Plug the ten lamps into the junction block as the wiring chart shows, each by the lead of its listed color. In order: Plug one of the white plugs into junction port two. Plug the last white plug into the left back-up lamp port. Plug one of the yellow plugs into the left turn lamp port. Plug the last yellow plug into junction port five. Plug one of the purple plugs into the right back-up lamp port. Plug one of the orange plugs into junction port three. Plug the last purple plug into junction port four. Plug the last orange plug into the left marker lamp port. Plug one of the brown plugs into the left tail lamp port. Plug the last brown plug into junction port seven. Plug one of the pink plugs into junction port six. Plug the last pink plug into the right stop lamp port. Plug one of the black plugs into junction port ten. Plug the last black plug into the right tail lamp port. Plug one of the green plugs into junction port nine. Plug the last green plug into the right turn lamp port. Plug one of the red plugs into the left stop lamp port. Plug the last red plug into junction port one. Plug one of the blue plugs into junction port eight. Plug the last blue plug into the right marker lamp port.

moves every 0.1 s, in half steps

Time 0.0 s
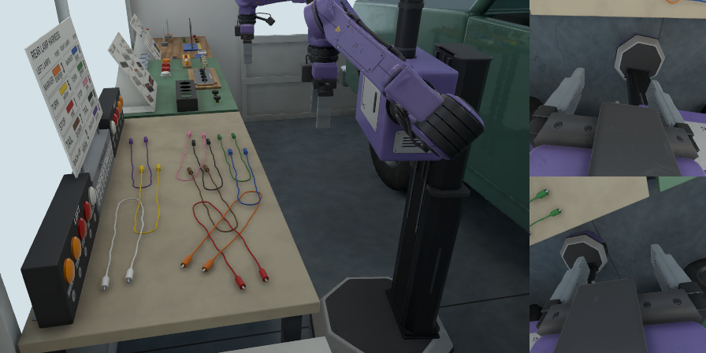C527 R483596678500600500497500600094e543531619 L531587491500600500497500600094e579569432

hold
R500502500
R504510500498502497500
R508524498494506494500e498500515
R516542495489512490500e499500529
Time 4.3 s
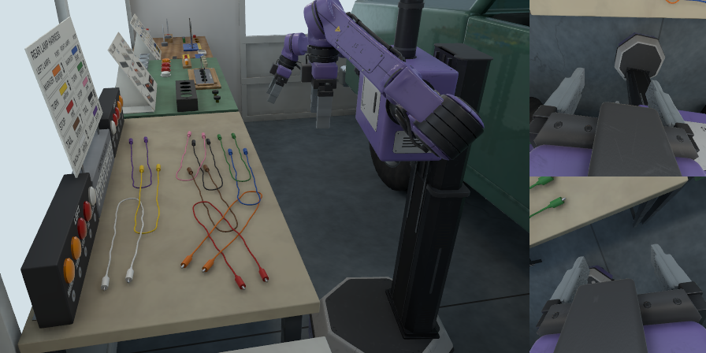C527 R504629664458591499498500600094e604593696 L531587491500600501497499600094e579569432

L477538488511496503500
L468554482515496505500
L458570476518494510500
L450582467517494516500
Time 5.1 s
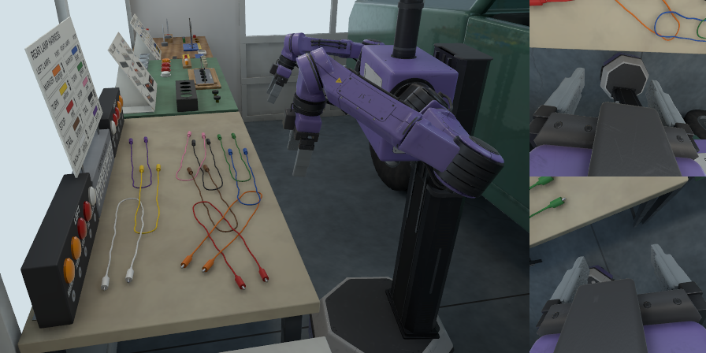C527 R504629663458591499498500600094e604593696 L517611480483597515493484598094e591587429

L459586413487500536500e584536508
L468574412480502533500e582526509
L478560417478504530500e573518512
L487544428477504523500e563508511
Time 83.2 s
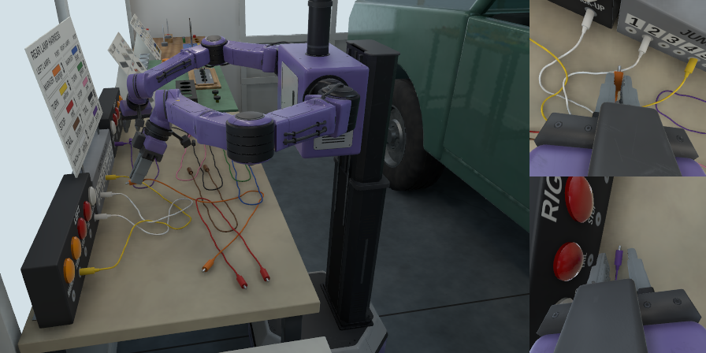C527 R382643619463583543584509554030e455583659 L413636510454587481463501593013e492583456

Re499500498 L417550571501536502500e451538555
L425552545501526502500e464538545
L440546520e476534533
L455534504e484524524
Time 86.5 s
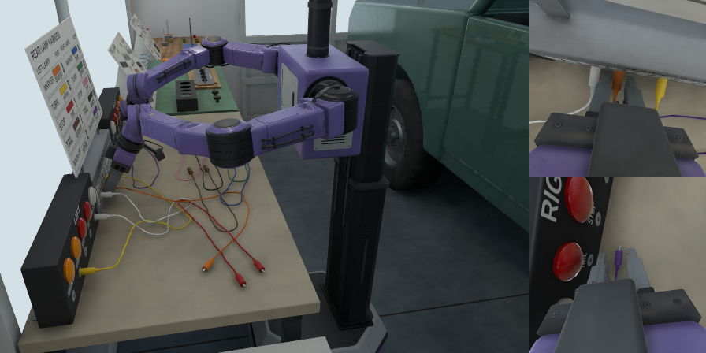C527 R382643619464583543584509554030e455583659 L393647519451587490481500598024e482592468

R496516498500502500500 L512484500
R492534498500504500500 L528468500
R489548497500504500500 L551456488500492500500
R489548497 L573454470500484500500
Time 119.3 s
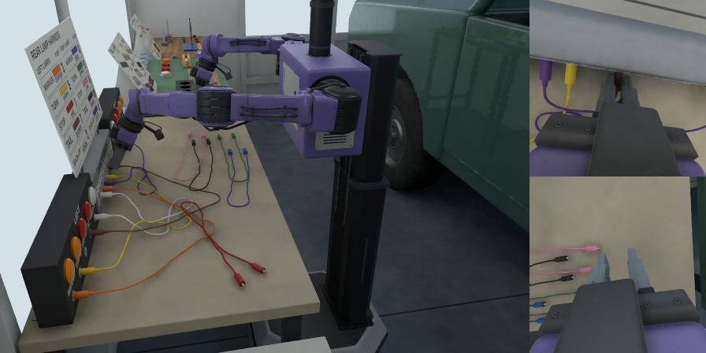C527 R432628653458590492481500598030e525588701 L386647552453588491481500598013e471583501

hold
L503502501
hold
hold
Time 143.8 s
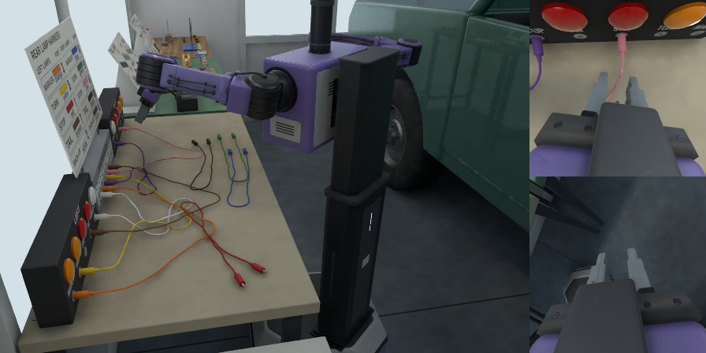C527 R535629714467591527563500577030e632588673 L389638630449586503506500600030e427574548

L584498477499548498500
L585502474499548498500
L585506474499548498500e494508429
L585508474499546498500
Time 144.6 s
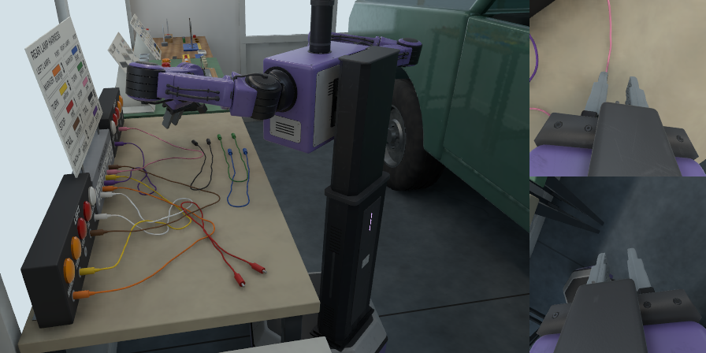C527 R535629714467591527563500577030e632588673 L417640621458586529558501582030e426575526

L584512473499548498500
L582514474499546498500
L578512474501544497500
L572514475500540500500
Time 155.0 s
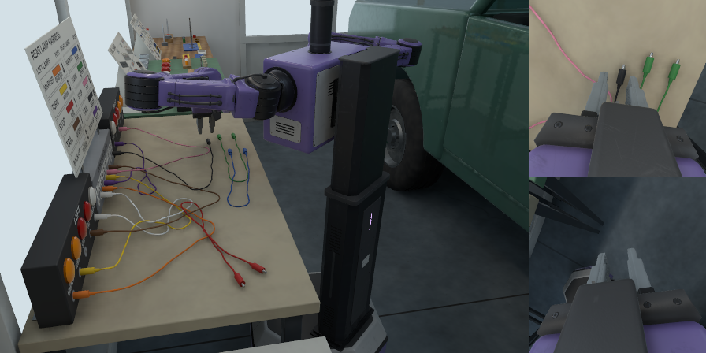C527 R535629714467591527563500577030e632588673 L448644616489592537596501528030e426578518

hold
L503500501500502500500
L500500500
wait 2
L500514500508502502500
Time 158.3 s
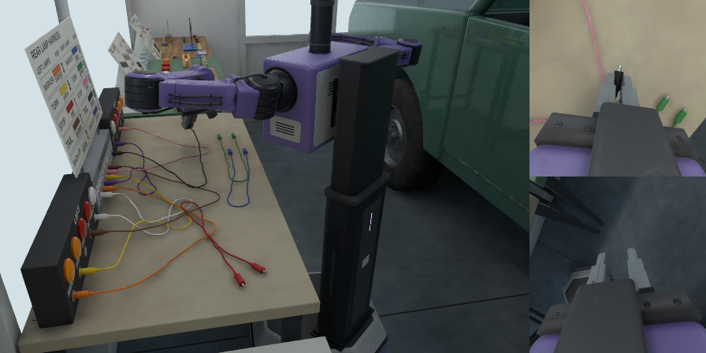C527 R535629714467591527563500577030e632588673 L430639617467587538576500565012e427578516

L427478499500452500500
L427482499500452500500
L427484499500454500500e497488525
L426488501498454501500e495492526
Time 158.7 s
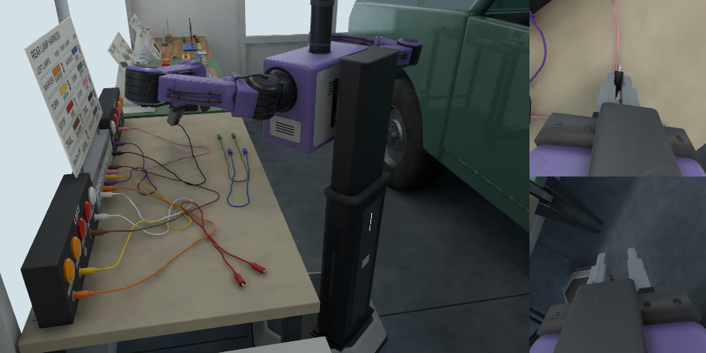C527 R535629714467591527563500577030e632588673 L418636617459587527555500584012e426575520

L425492499500454500500
L425496499500454500500
L426500498501454502500
L428504497499454503500
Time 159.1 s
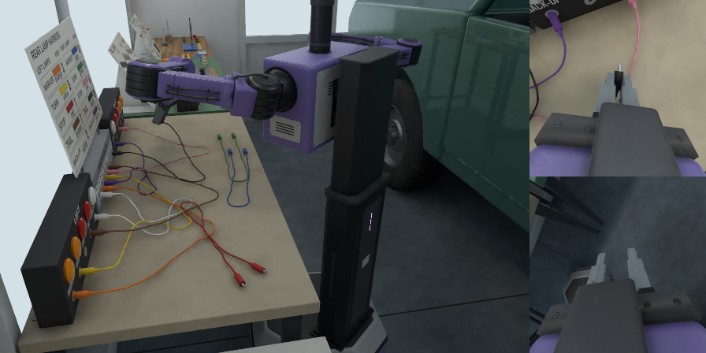C527 R535629714467591527563500577030e632588673 L405636617453587515530500595012e426574525

L428510497499454503500
L428514497500454500500e497504542
L430520496500452500500
L433526494500452500500
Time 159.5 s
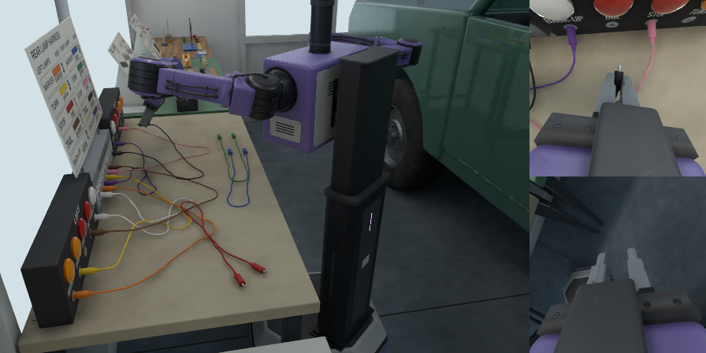C527 R535629714467591527563500577030e632588673 L393638617450587501503500600012e425573533

L438532493500454500500
L441536491501464502500
L444538492501474502500
L451534492501486502500
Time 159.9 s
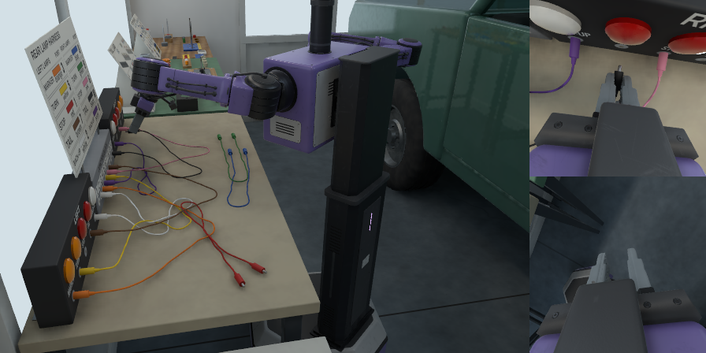C527 R535629714467591527563500577030e632588673 L383644615451587491482500598012e425575540

L460526492
L475516494500498500500e498514501
Le498510501
hold
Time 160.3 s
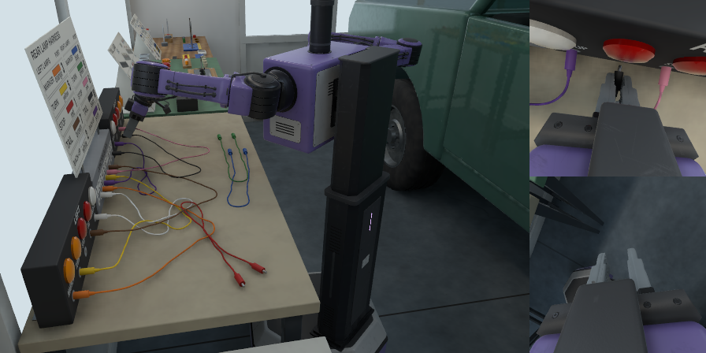C527 R535629714467591527563500577030e632588673 L379647614451587490481500598012e425578541

hold
hold
L495500499
L487500498
L479500496
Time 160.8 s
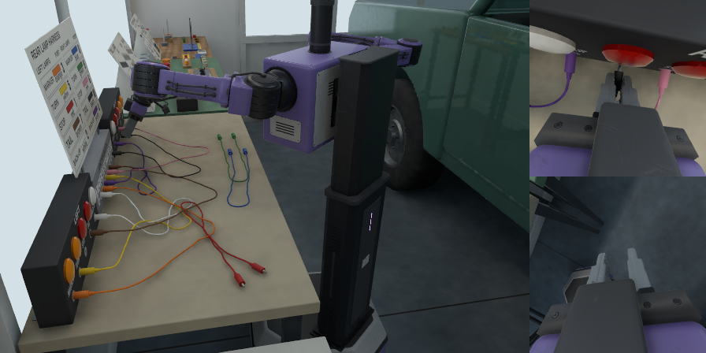C527 R535629714467591527563500577030e632588673 L377647614451587490481500598012e425578541

L474500495
L471500494
L468500494
L471500494
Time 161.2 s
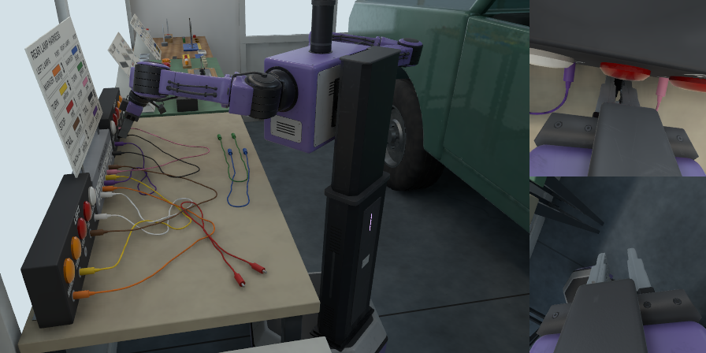C527 R535629714467590527563501577030e632588673 L374647614452587490481501598012e425578542

hold
hold
hold
L492500498
L501500502
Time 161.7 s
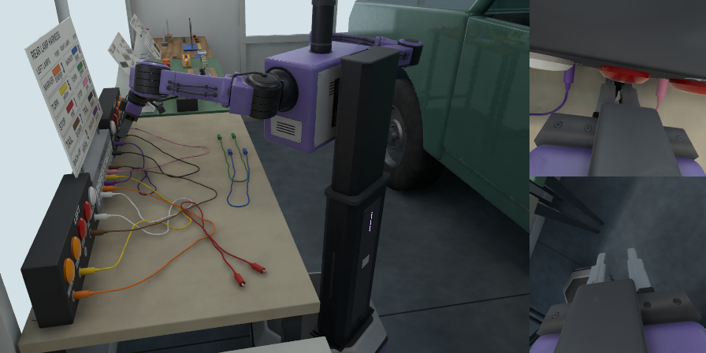C527 R535629714467591527563501577030e632588673 L374647614452587490481501598012e425578542

L503500501
L503500501499500503511
L503500501501500502500
hold
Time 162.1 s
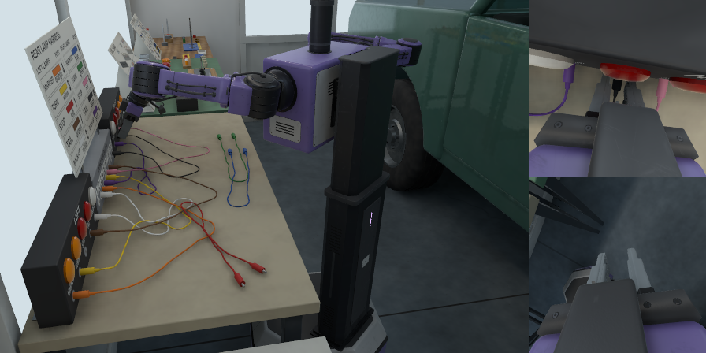C527 R535629714467591527563500577030e632588674 L374647614451587490481500598023e425578542

R503500501
hold
hold
hold
R499500498 L513484502e500498496
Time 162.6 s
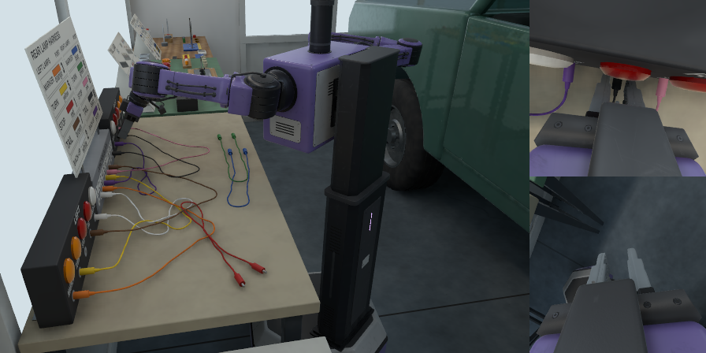C527 R535629714467591527563500577030e632588673 L374647614451587490481500598023e425578541

L526468505500502500500e501488490
L546456510500510500500e501482483
R500498500 L558458512500522500500e501480474
L571466513500534500500e500486465
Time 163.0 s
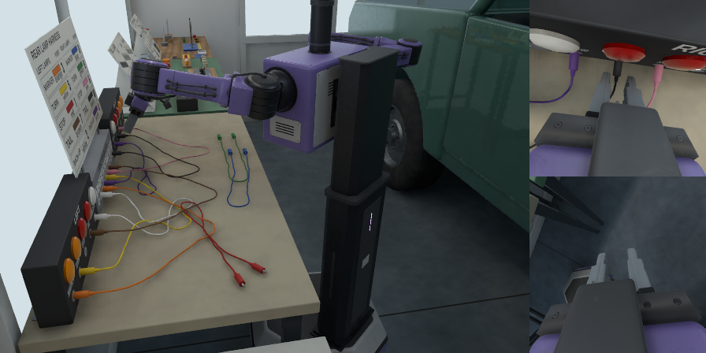C527 R535629714467591527563500577030e632588673 L381641615450586493486500599023e425576539

L578476514499542498507
L582484516500546500500
L584492515499546498500
L585496517500548500500
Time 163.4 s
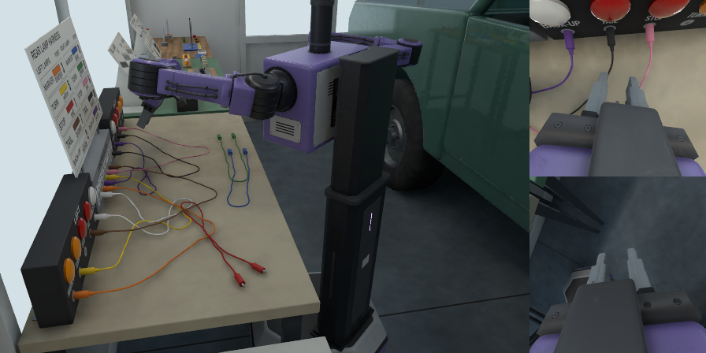C527 R535629714467591527563500577030e632588673 L394638618450586506511500599030e425574532

L584498515500548500500
L586500516500548500500e501508474
L586502516499548498500e500510477
L588504515499548498500e499514479
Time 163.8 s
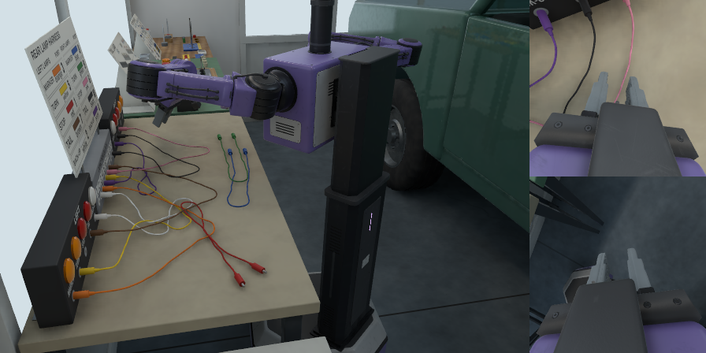C527 R535629714467591527563500577030e632588673 L409638620453586519538500592030e425574528

L585504514499548498500
L587506513500548500500
L587508513500548500500
L590510514500548500500
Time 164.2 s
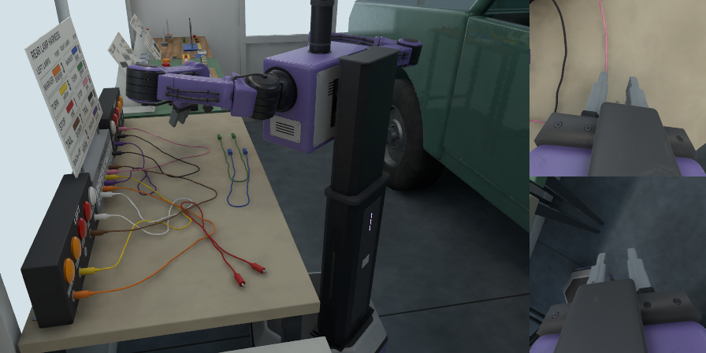C527 R535629714467591527563500577030e632588673 L423639623461586531563501578030e425576525

L588510515500548500500
L588510515500548500500
L589512512499548498500e498514504
L589512512499548498500
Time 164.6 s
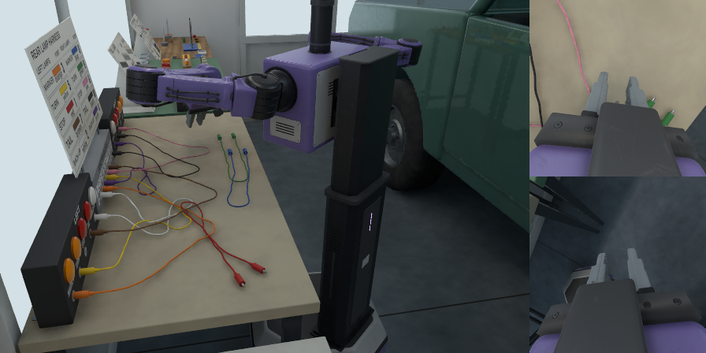C527 R535629714467591527563500577030e632588673 L438640625471587540582501558030e425577526

L588512510501548497500
L583512510502546499500
L575512508502540499500
L560510506500532500500
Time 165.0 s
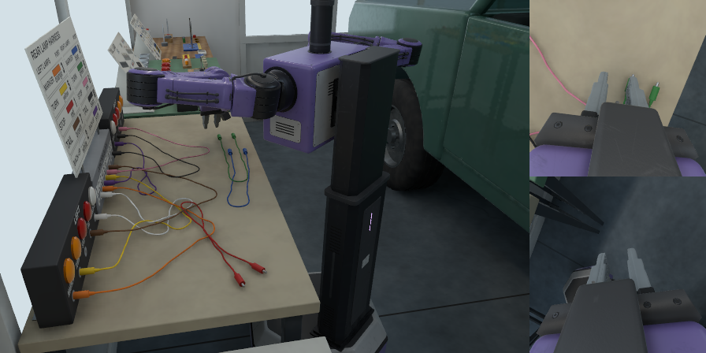C527 R535629714467591527563500577030e632588673 L452642627483587547594500534030e425579527

L544508504500524500500
L525504503
hold
L503500501500502500500
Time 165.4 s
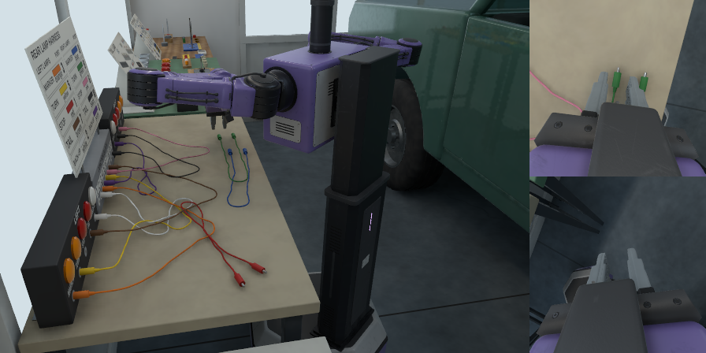C527 R535629714467591527563500577030e632588673 L458644627488587549597500524030e425579529

hold
hold
L500516500
L498534501500502500500e497526499
L498548501e497534502
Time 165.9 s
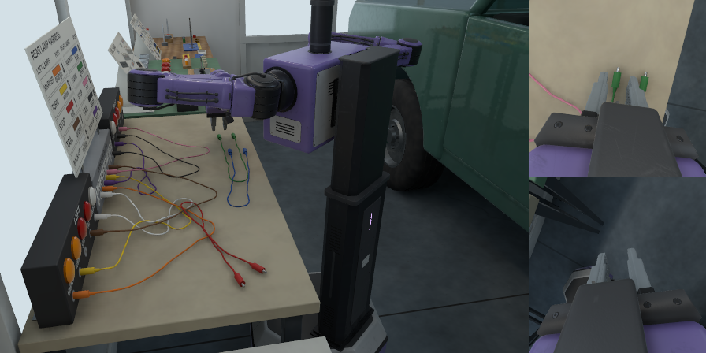C527 R535629714467591527563500577030e632588673 L458646628488587549597501523030e425580529

L500550500e497534502
L500540500e498522504
L502530499e500514507
L500518500
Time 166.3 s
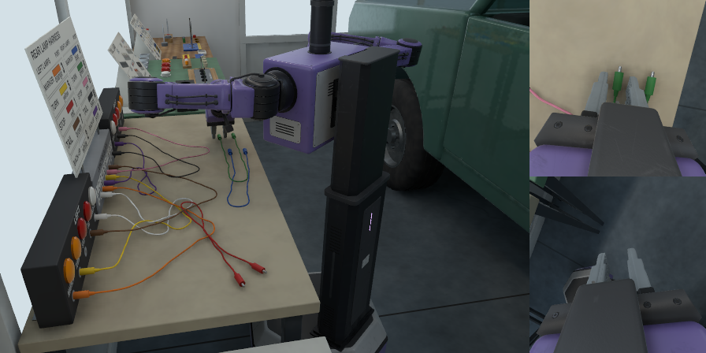C527 R535629714467591527563500577030e632588673 L458653628488587549597500523030e424585530

L500508500
hold
hold
L500500500500500500470
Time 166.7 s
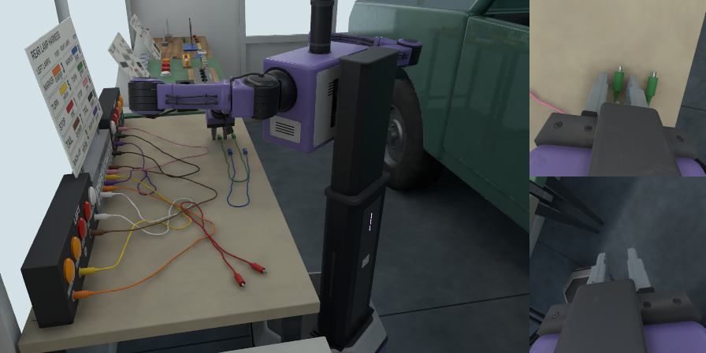C527 R535629714467591527563500577030e632588673 L458654628488587549597500523030e424585530

R500500500
hold
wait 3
L499496498
L495486496
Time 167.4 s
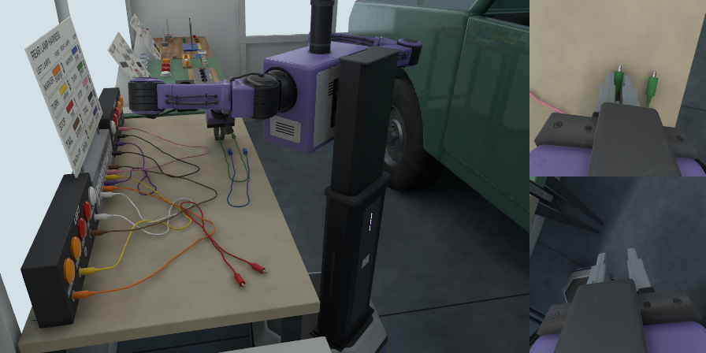C527 R535629714467591527563500577030e632588673 L458654628488587549597501523013e424585530

L489476493499498498500
L475466485496490498500
L460462477492478498500
L445462468489466497500
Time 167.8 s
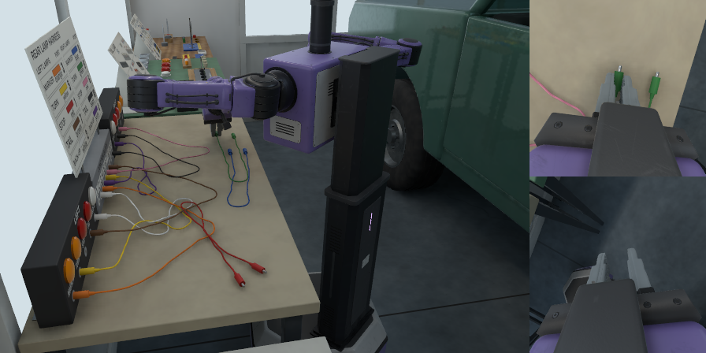C527 R535629714467591527563500577030e632588673 L455649626487588547596500527013e425582527

L434464460486458497500
L425468454487456494500
L422470451487454494500e508484463
L419474451489452493500
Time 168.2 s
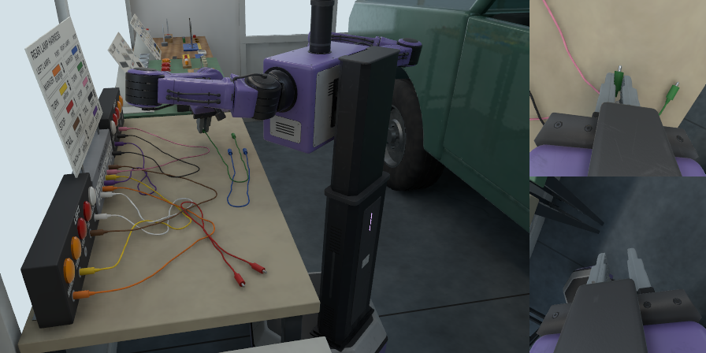C527 R535629714467591527563500577030e632588673 L443644618479591536587500550013e426577521

L419474451490452495500
L420478448491452494500
L420478448494452494500
L419480446495452496500
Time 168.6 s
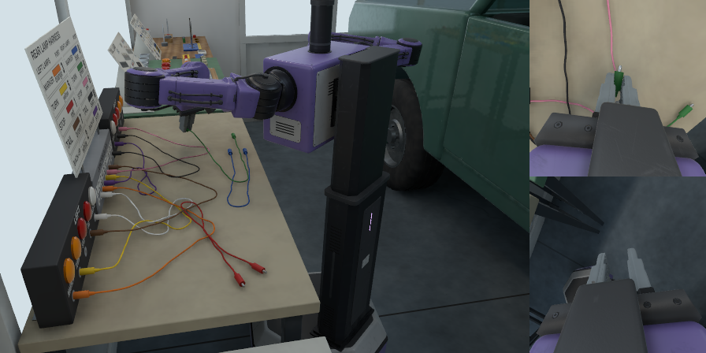C527 R535629714467591527563500577030e632588673 L429640610475594525569500572013e428576515

L419480446497452499500e511500461
L419482444498452501500e512504465
L421484443501452502500e513504464
L422486440502452503500e514506461
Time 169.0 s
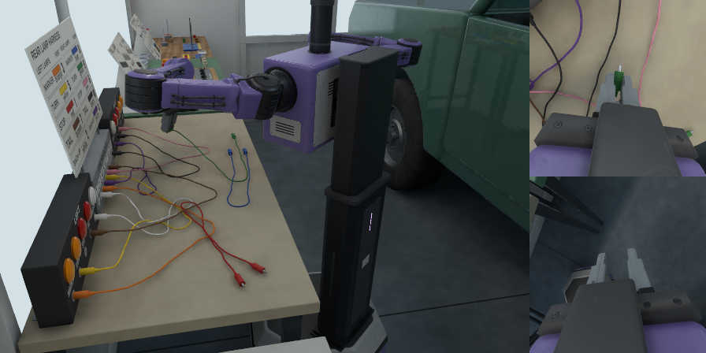C527 R535629714467591527563500577030e632588673 L416637601470594516547500588013e430576508

L425488438501452506500
L429490433501452509500
L433494428502452511500
L440502424501452513500
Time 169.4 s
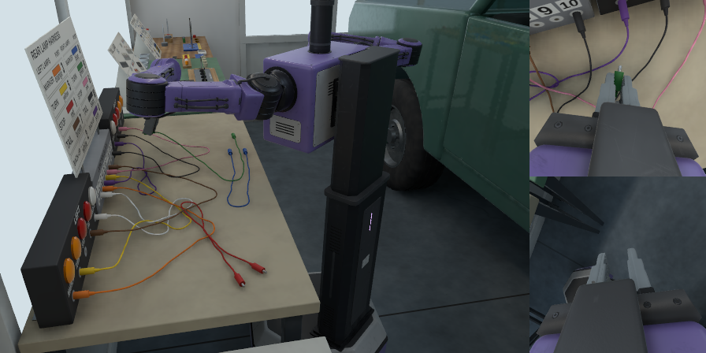C527 R535629714467591527563500577030e632588673 L403635590462592508520500598013e432577502

L450512421501452513500
L457526421500454516500
L464538426500456516500
L464548440498464513500
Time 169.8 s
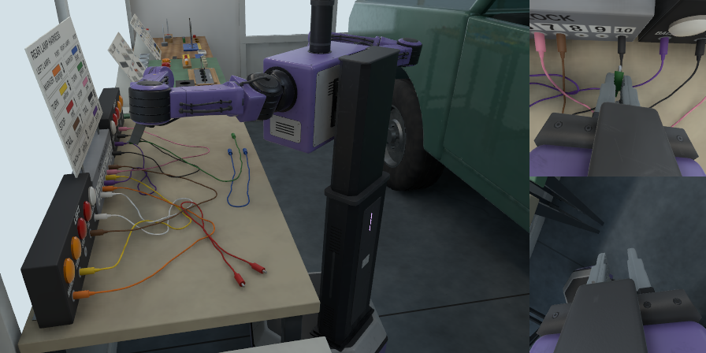C527 R535629714467591527563500577030e632588673 L395638576454589497493500600013e435579496

L460550457497472511500
L458544474
L463534485
L476518491
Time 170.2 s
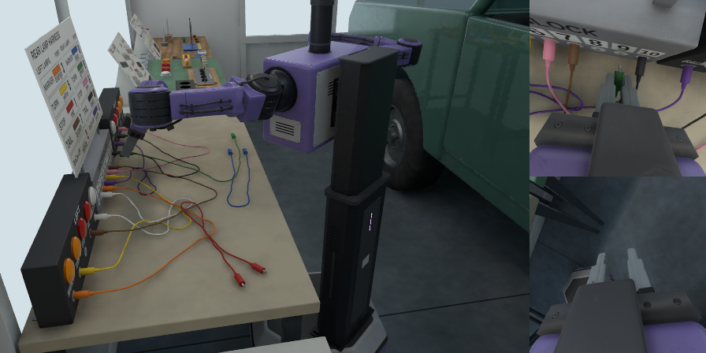C527 R535629714467591527563500577030e632588673 L389646571451587490481500598013e435581496

L488508496
hold
hold
hold
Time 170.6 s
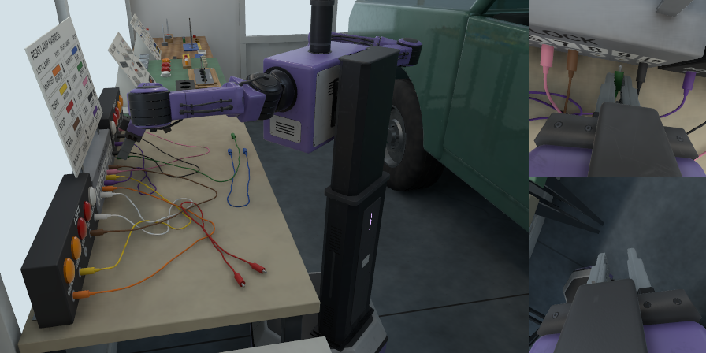C527 R535629714467591527563500577030e632588673 L387647570451586490481500598013e435581496

hold
hold
L495500499
L487500498
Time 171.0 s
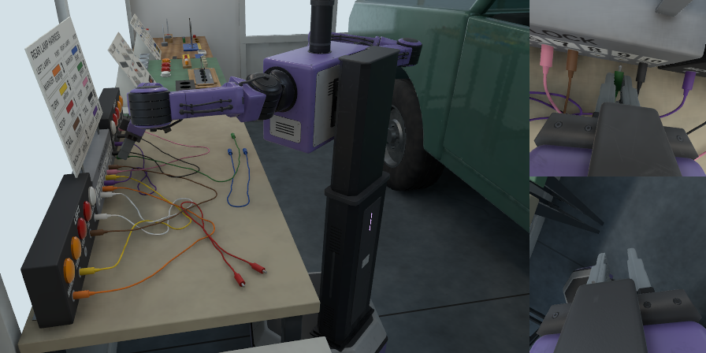C527 R535629714467591527563500577030e632588673 L387647570451586490481500598013e435581496

L479500496
L474500495
L471500494e498510501
L468500494e498508504
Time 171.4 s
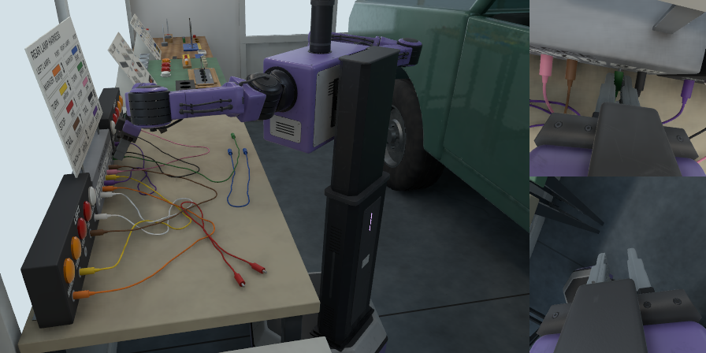C527 R535629714467591527563500577030e632588673 L384647569451587490481501598013e435581496

L471500494
hold
hold
hold
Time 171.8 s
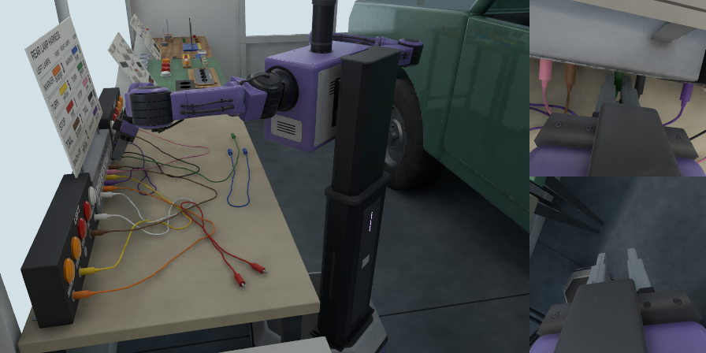C527 R536629714467590527563501577030e632587673 L383647569453588490481501598013e435582497

hold
L492500498
L500500500
L503500501
L503500501501500502511
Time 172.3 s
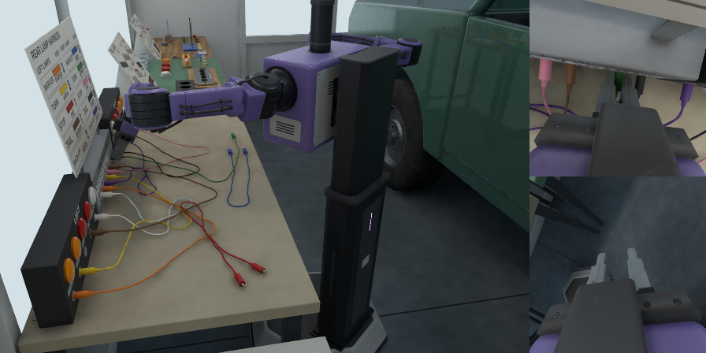C527 R535629714467591527563500577030e632587673 L383647569451587490481500598013e435582496

hold
hold
hold
hold
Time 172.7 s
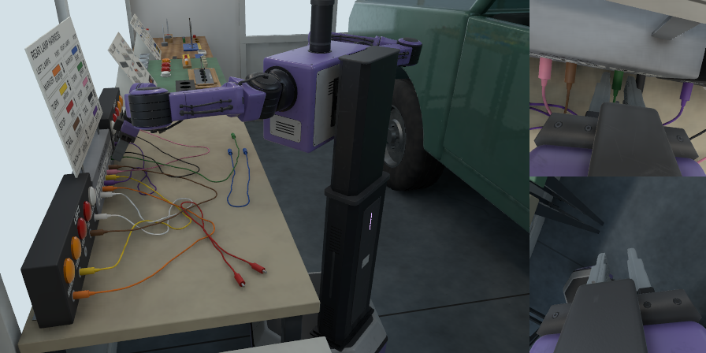C527 R535629714467591527563500577030e632587673 L383647569451587491481500598024e435582496

hold
L514482503
L526464508
L541452525501510497500
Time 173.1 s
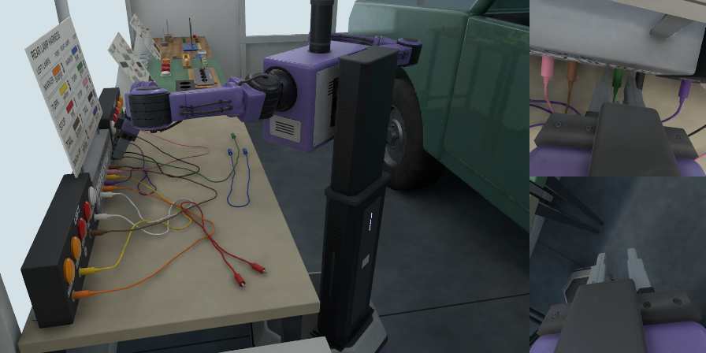C527 R535629714467591527563500577030e632587673 L385645570451587491481500598024e435582496

L552452543500520493500
L555462567500534488500
L555474584501540486507
L563486588500546484500
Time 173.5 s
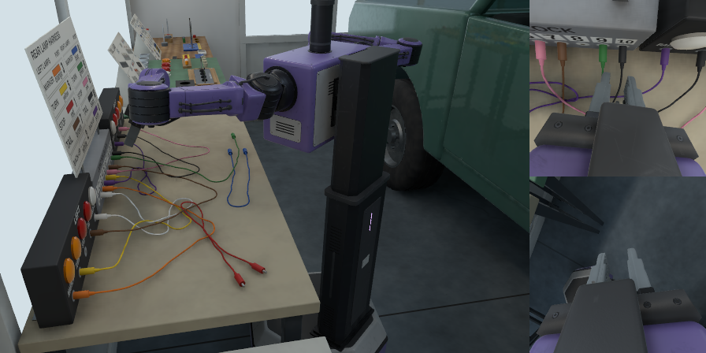C527 R535629714467591527563500577030e632587673 L393638579455589498497500600031e434579498

L572494588499546487500
L582500581499548487500e483492541
L589506575498548489500
L595508569498550489500
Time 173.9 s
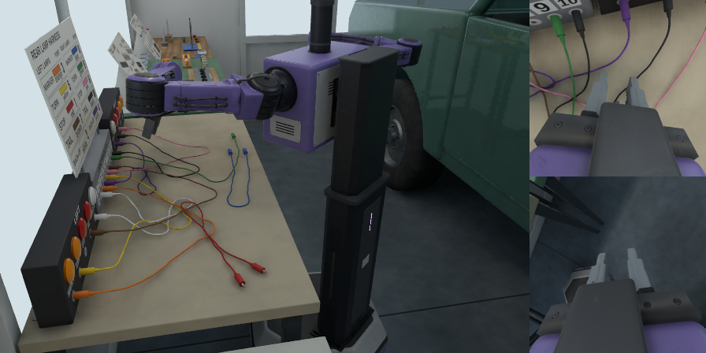C527 R535629714467591527563500577030e632588673 L406638593463592509524501597031e431576505

L596508566498550492500
L598510562499550494500
L600510561498550497500e486494546
L602510560500550500500e486500550
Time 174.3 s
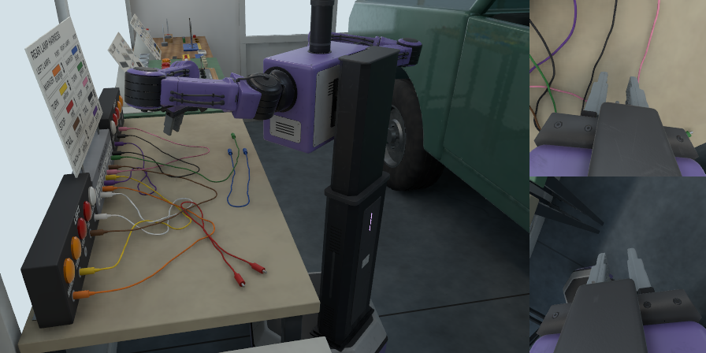C527 R535629714467591527563500577030e632588673 L422639604470594517551501586031e428575512

L602508560503550501500
L600510557504548502500
L600508557507548503500
L601510556508548505500e490504557
